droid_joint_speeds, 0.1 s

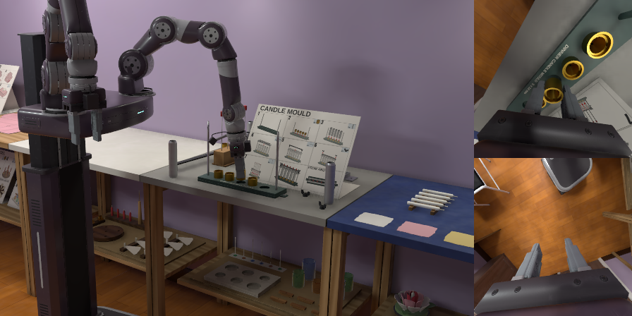R joints 40 22 -13 133 0 38 -15, 300 -388 315, 0 0 -100, 42 91 0, 47. L joints 18 42 40 89 -32 1 34, 414 307 52, 12 5 -99, -35 94 0, 34. Torso joints 811. Base. Camera 1227 -1514 649, -40 88 -26, 91 42 1

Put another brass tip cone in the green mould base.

[0.00, 0.00, 0.00, 0.00, 0.00, 0.00, 0.00, 0.50, 0.00, 0.03, 0.11, -0.14, -0.01, 0.00, 0.01, 0.74, 0.000, 0.000, 0.000, 0.00]
